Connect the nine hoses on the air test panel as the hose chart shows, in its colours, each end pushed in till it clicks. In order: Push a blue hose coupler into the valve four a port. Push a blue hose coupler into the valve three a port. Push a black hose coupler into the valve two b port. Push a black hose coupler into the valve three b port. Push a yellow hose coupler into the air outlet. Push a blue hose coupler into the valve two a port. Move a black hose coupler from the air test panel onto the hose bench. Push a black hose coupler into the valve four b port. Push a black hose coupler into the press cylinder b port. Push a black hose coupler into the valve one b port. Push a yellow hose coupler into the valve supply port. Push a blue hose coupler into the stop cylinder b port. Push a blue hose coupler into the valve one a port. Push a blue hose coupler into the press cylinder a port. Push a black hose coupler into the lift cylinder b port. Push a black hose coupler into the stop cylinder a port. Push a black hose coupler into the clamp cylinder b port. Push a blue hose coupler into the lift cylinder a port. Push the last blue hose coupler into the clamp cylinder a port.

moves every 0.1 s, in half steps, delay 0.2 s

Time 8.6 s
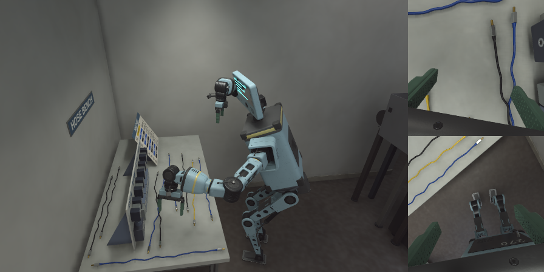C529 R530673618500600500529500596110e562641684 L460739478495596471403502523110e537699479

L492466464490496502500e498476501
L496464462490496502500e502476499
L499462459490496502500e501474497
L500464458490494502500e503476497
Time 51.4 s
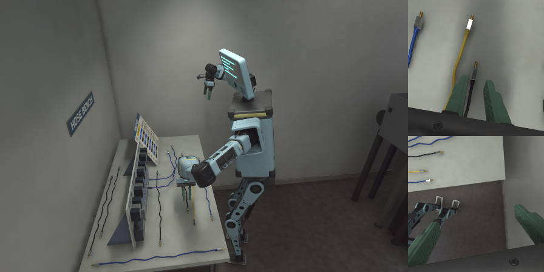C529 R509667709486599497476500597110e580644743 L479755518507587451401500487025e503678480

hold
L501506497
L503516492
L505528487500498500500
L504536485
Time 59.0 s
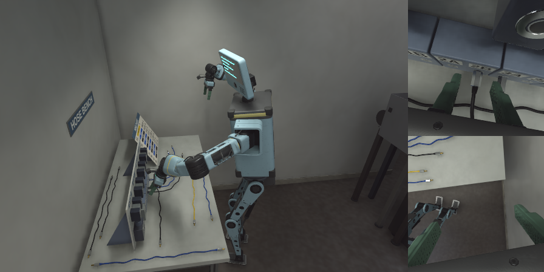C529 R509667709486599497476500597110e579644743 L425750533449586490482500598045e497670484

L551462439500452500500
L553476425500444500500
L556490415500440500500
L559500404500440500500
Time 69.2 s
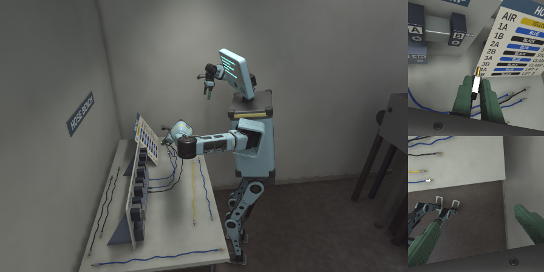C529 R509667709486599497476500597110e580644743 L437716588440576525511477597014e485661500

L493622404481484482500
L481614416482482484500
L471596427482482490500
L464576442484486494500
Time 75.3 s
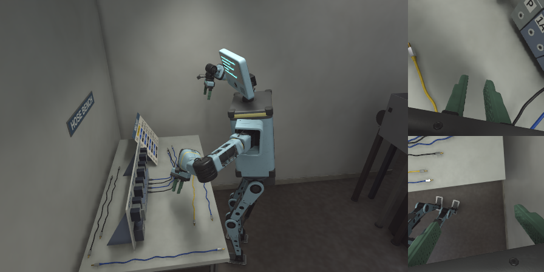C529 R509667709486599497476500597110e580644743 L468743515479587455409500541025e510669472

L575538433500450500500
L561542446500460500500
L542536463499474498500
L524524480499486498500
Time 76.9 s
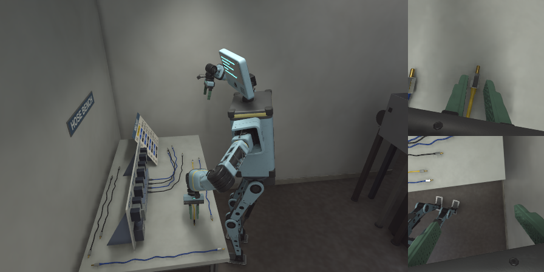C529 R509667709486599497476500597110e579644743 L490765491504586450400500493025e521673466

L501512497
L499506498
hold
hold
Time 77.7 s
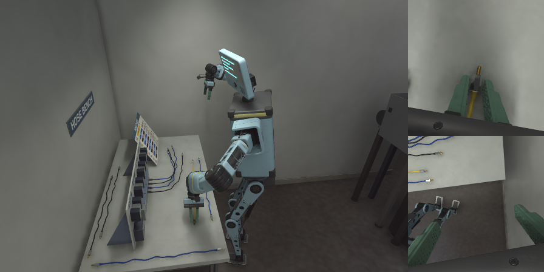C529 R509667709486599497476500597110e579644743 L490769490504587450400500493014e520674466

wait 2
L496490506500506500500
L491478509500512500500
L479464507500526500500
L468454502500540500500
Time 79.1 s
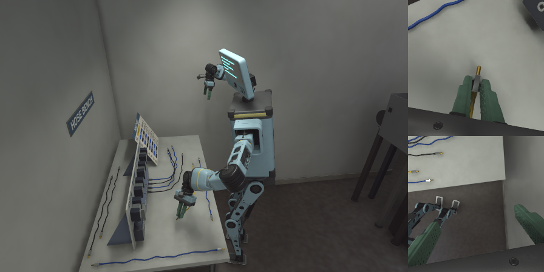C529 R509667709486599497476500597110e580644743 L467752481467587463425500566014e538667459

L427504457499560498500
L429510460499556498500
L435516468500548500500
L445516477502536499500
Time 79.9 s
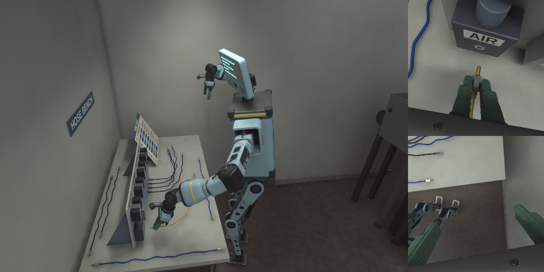C529 R509667709486599497476500597110e579644743 L440754467451587492484500599014e532668461

hold
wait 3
L503500501
hold
hold
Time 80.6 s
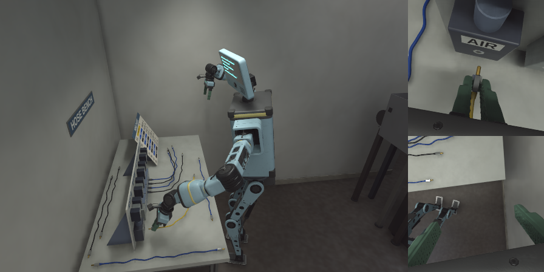C529 R509667709486599497476500597110e579644743 L439755467451587492485500599014e531668461

hold
L494500496
L488500492499500503500
L481498491
L478498490
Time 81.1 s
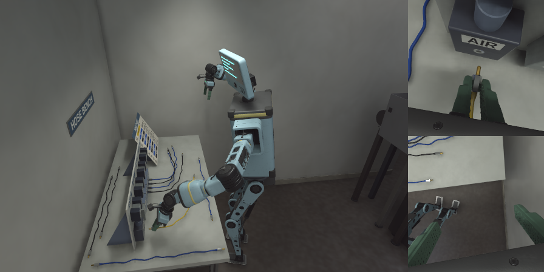C529 R509667709486599497476500597110e579644743 L438755467451587492485500599014e531668461

L477498493
L480498494501498502500
L481498498499498503500
L481496498499500503500
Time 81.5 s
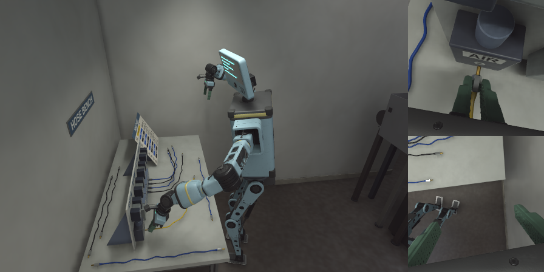C529 R509667709486599497476500597110e579644743 L433755465450586492484500599014e527669462

L477494497500500504500
L474494496499500507500e487494506
L474492496
L472490496500500509500
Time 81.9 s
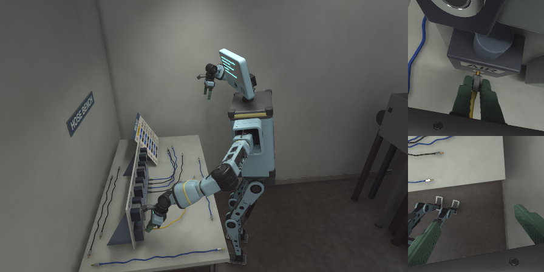C529 R509667709486599497476500597110e579644743 L432755465450586492484500599014e525669463

L472490497
L479492498499500507500
L493496499499500503500
L506500499500500500500
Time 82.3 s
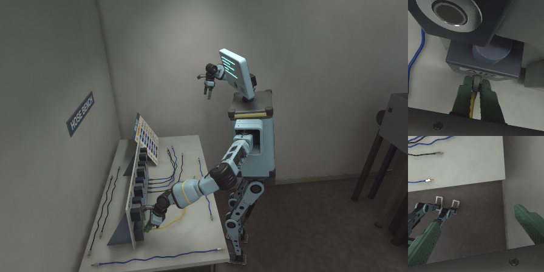C529 R509667709485599497476500597110e580644743 L430754465449586492484500599014e524669464

L507500501
L507500501499500498500
hold
hold
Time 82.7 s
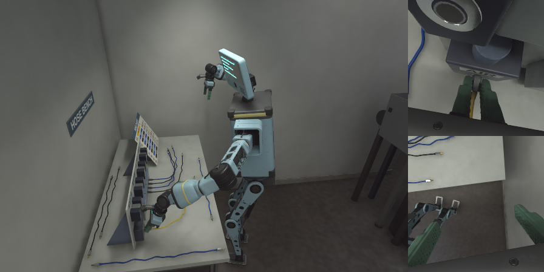C529 R509667709486599497476500597110e580644743 L430755465449585492484500599014e525669463

L500498500500500500500
hold
hold
hold
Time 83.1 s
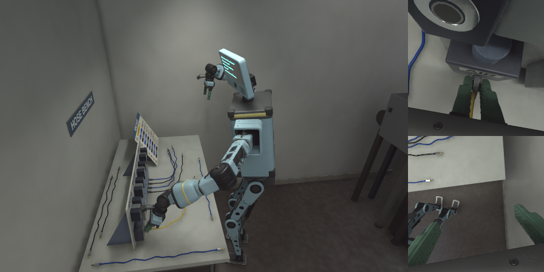C529 R509667709486599497476500597110e580644743 L430755465449586492484500599014e525669463

L500500500
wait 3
L500500500500500500511
L503500501
L506500499
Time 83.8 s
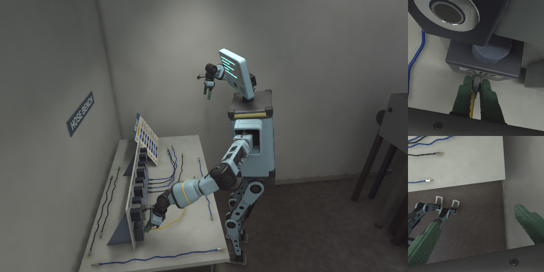C529 R509667709486599497476500597110e580644743 L430755465449586492484500599017e525669463

L506500499
hold
L505492502
L512480503
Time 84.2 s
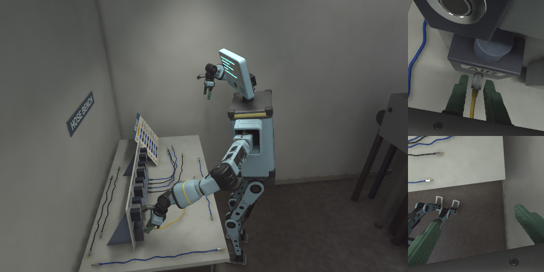C529 R509667709486599497476500597110e580644743 L431754465449586492484500599025e526669463

L522466501500490500500
L535454499500478500500
L544454495500462500500
L550462490500448500500
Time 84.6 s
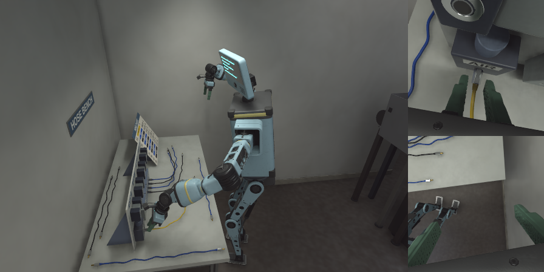C529 R509667709486599497476500597110e580644743 L435749465450586489479500598025e532667460

L551470486500438500500
L553480482500434500500
L556488483500432500500
L558492482500432500500
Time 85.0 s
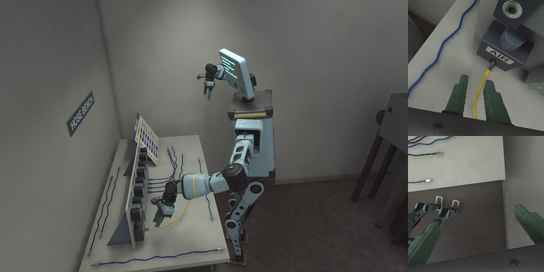C529 R509667709486599497476500597110e580644743 L446741462458586471443500582025e538666459

L560496481500434500500
L564500481500434500500
L565500483500434500500
L567500482500432500500
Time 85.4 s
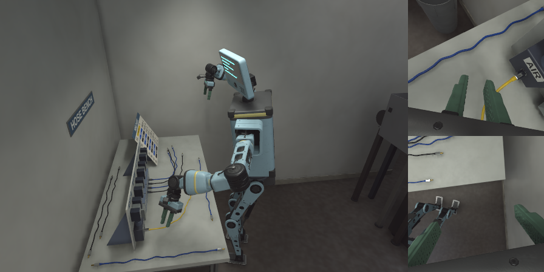C529 R509667709486599497476500597110e580644743 L459740458477586455410500545025e539665458

L569504483500432500500
L571506483500432500500
L572506484500434500500
Re502500499 L572506484500434500500e518506496
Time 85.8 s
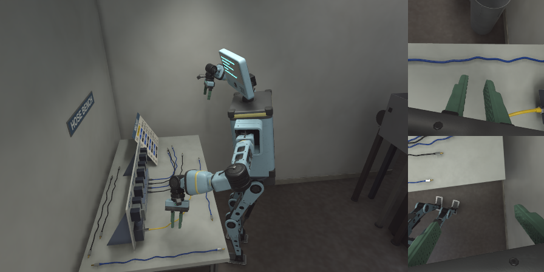C529 R509667709486599497476500597110e580644743 L476741454505586450401500489025e541665458

L570508485500434500500
L569510488500432500500
L566506490500432500500
L564512490500434500500
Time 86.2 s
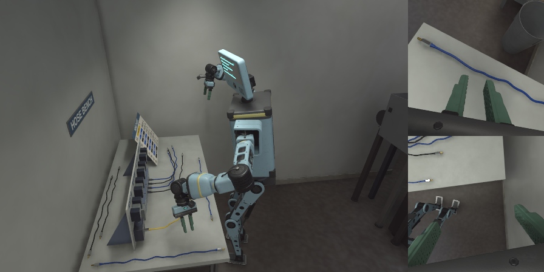C529 R509667709486599497476500597110e580644743 L489742451526586457415500448025e545666457

L559514490500434500500e522504496
L556516492500434500500e522508496
Re499502498 L554518493500434500500
L555524495500436500500
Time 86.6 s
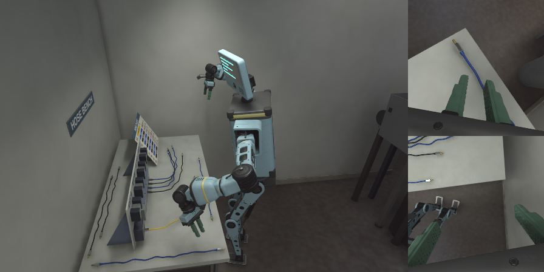C529 R509667709486599497476500597110e580643743 L503745449543587475451500413025e550666456

L553530495499438498500
L544530495498444501500
L537530494498456501500
L526524495500470500500
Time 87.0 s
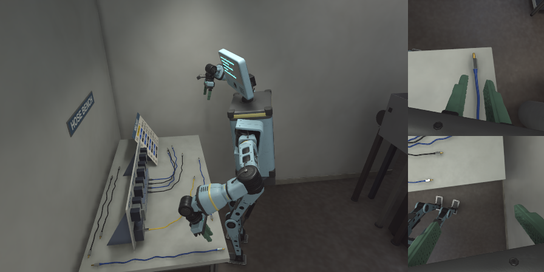C529 R509667709486599497476500597110e580644743 L514750448550586498496500400025e554667456

L513514499501486502500
L504506500
L500502500500500500500
L500500500
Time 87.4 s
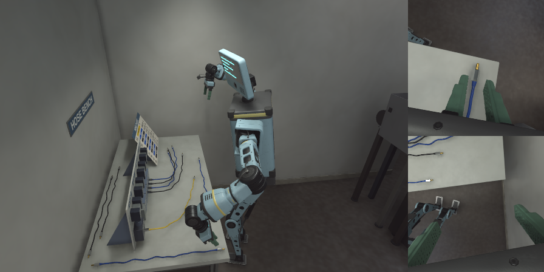C529 R509667709486599497476500597110e580644743 L519755447549587508515500401025e556667456

hold
L502504499
L504514500
L509524500
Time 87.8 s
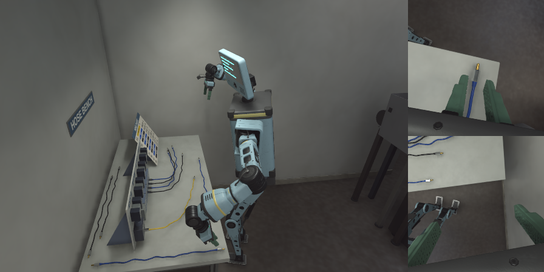C529 R509667709486599497476500597110e580644743 L519755447549587508515500401025e555667456

L514536498
L514538498
L513536499
L509532500
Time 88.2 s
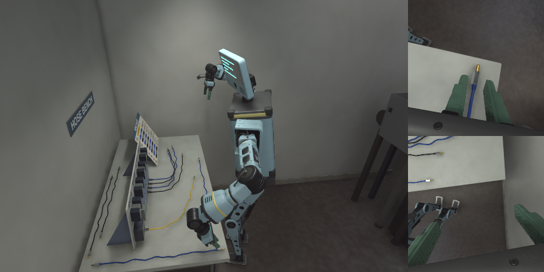C529 R509667709486599497476500597110e580644743 L521762447550586508515500401025e553667456

L506526499e477496502
L504520500e483496501
L503514501e486496502
L500508500
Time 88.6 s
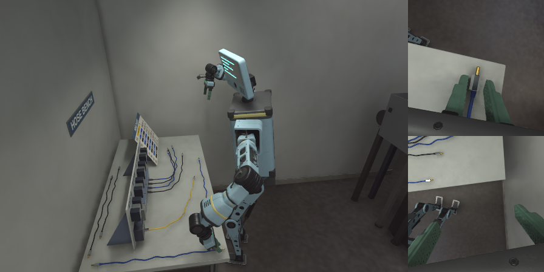C529 R509667709486599497476500597110e580644743 L523768447550586508515500401025e549667457

hold
L500500500
L500500500500500500475
hold
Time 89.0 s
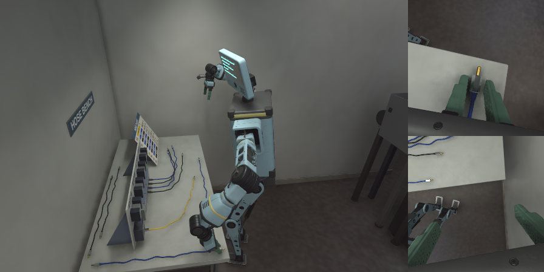C529 R509667709486599497476500597110e580644743 L523769447549587507515500401025e548666457

hold
hold
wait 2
L502490499506502493500
L502478499513502485500
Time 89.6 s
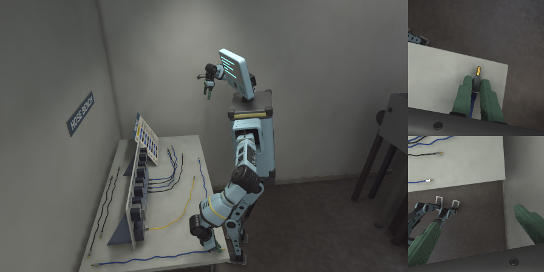C529 R509667709486599497476500597110e580644743 L523769447550587507515500401014e548666457

L500460500523504478500
L498438501533508476500
L492412497539516480500
L486394493543524489500
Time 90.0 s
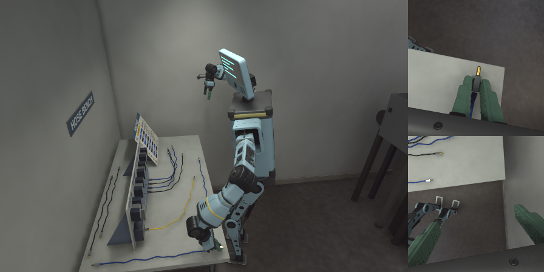C529 R509667709486599497476500597110e580644743 L523762447559579516513511401014e543667457

L481380487540536506500
L476376480532544523500
L471380476521552536500
L467386471511560548500
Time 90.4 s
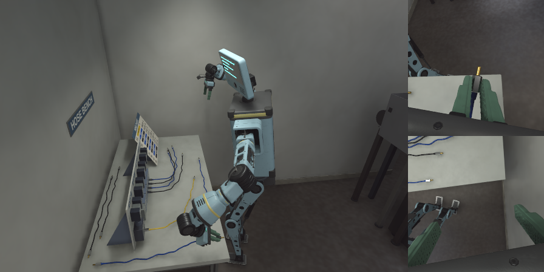C529 R509667709486599497476500597110e580644743 L519739445565572524491538408014e550664456

L463388467500566553500e575466501
L460388466494568553500e564442506
L457386469490570551500e558432511
L452382472489572549500e556430516
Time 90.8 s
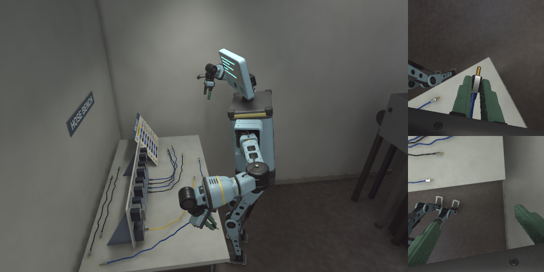C529 R509667709486599497476500597110e580643743 L512714439542591503440531426014e565657456

L447376476490572551500e554448517
L443376482494572553500e547482511
L440374490499568555500e533512505
L440372499504564557500e513526499
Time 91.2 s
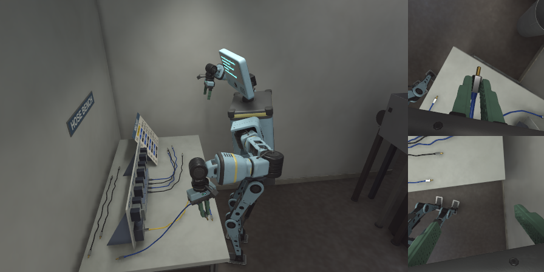C529 R509667709486599497476500597110e580643743 L502688433501599484405496469014e576647459

L438370513509560562500e492534493
L436370527514556564500e473534490
L437370545517548565500e465532490
L436374562515540566500e463534491
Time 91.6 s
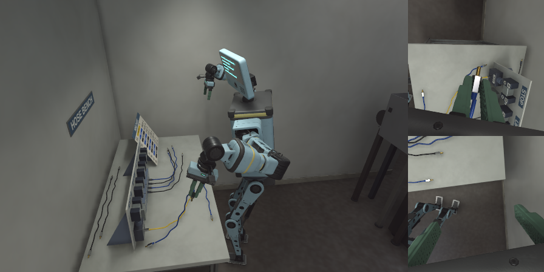C529 R509667709486599497476500597110e580643743 L487656435447585502416448516014e575653458

L438376581511530567500
L443386597506522566500
L449402614500514557500
L456414628494510549500
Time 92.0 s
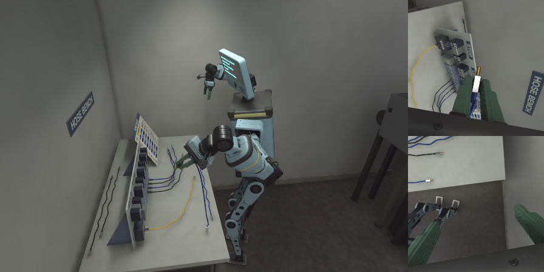C529 R509667709486599497476500597110e580643743 L475629451417550523456414527014e569659457

L461430641489508538500e479508497
L466444652487510530500e461498496
L472452658488514527500e448492497
L474460664489520525500e431492499
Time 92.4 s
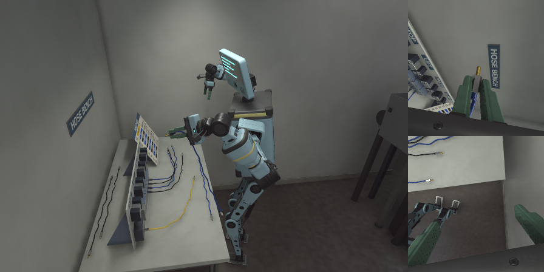C529 R509667709486599497476500597110e580643743 L468615477407527526483408534014e565660456

L480464668494526525500
L485468668499534527500
L485476674504542529500
L489478672509548529500
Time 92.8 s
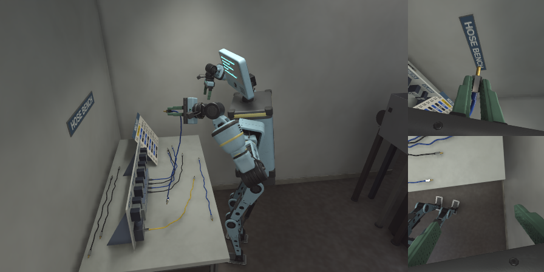C529 R509667709486599497476500597110e580643743 L463605517410509543510409541014e548658457

L493482675511552528500
L496486673512554525500
L497492671510552522500e379504553
L496498669508546516500
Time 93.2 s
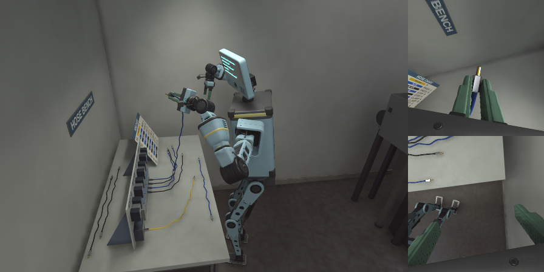C529 R509667709486599497476500597110e580643743 L462601555432488573541412524014e526658463

L497502671502540510500
L496510669500532504500
L497518666497526499500e393496617
L496528663495522494500e412492620
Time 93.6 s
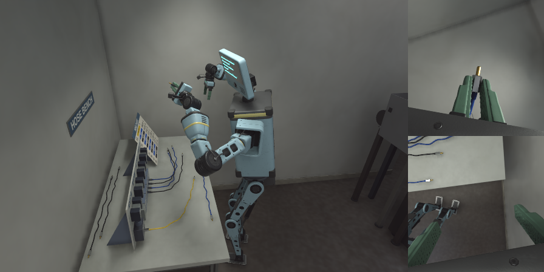C529 R509667709486599497476500597110e580643743 L461601587456482588553416509014e498659483

L497536660492518488500e425494625
L496550654491516484500e440500622
L496570634487512477500
L497592609485508472500
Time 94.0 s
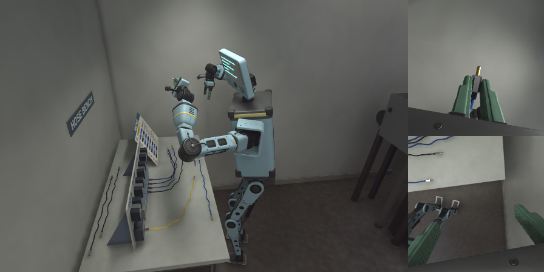C529 R509667709486599497476500597110e580643743 L461607622470487595549413504014e481657510

L499610569484504465500
L500624529484500461500
L501634482483496459500
L503638444483492459500e520550438
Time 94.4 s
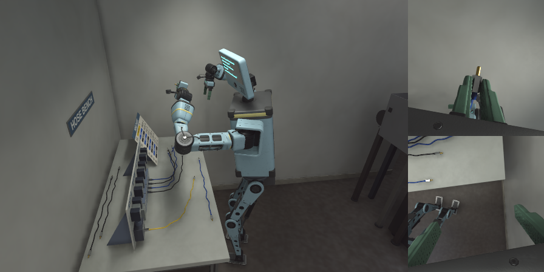C529 R509667709486599497476500597110e580643743 L461628643475504597529405512014e478665522

L504634412482490462500
L502626395485488467500
L501620383486486474500
L498614376486484480500
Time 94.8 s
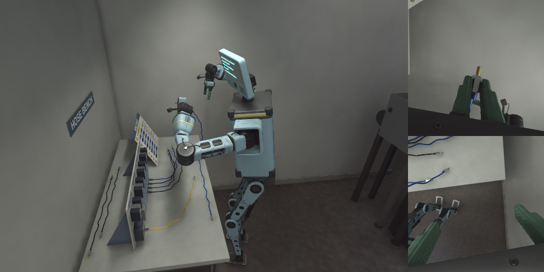C529 R509667709486599497476500597110e580644743 L461660626472525593497403525014e484676504

L496608372486484489500
L493608371485484496500e597494391
L489606371484486503500
L486606370482486508500
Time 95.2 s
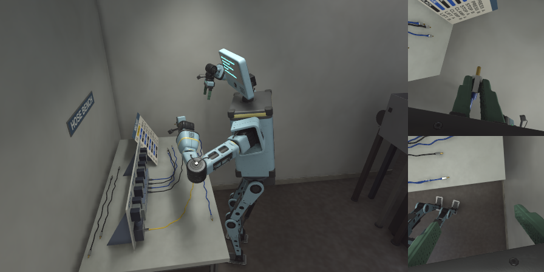C529 R509667709486599497476500597110e580644743 L460685599464537586484407533014e503679480

L483610371476488511500
L475610375472490515500
L468614378468494517500
L464618384464496517500
